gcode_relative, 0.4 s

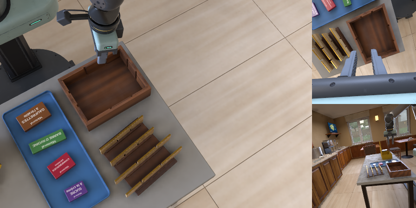R 457 196 309, 0 -17 -99, -95 29 -5, 27. Camera 901 31 1148, -28 23 -93, 54 84 5

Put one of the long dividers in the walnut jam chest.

G91 G1 X23.1 Y-7.9 Z-19.2 A-3.3 B1.3 C-17.1 S27.3
